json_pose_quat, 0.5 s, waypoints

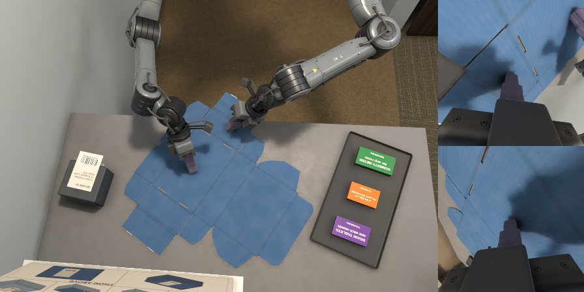R 715 -81 818, 51 28 -81, -71 -40 -58, 0. L 560 15 818, 18 -56 -81, 23 -77 59, 0. Base. Camera 1014 114 1903, -33 -11 -94, -16 99 -6
{"right": {"position": [0.715, -0.081, 0.818], "rotation": [0.262, -0.821, 0.482, -0.158], "gripper": 0.000}, "left": {"position": [0.560, 0.015, 0.818], "rotation": [0.308, 0.940, 0.139, 0.050], "gripper": 0.000}, "base": [0.000, 0.000, 0.000]}

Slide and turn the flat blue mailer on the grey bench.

{"right": {"position": [0.688, -0.070, 0.812], "rotation": [0.264, -0.843, 0.448, -0.139]}, "left": {"position": [0.545, 0.050, 0.809], "rotation": [0.297, 0.942, 0.153, 0.047]}, "base": [0.000, 0.000, 0.001]}
